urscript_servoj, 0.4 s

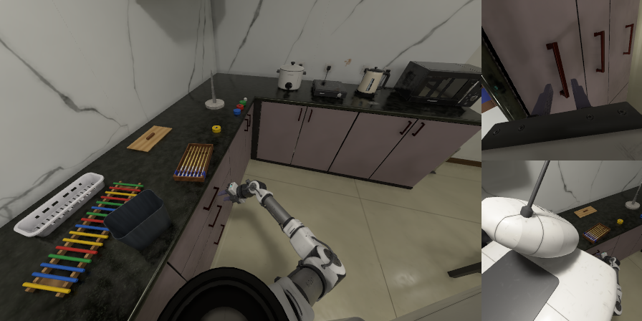R joints 81 53 -99 93 -83 51 28, 757 -46 755, 40 69 -61, -30 -53 -80, 36. Torso joints 682. Base. Head -14 43. Camera 251 -20 1479, 71 -17 -68, -24 -97 0
servoj([1.4136, 0.9302, -1.7237, 1.6279, -1.4418, 0.8890, 0.4898])
rq_move(172)
set_torso([0.682])
set_base([0.000, 0.000, 0.0000])
set_head([-0.2394, 0.7488])

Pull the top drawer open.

servoj([1.3043, 0.8911, -1.7168, 1.5413, -1.4655, 0.8290, 0.4860])
rq_move(184)
set_base([0.000, 0.000, -0.0001])
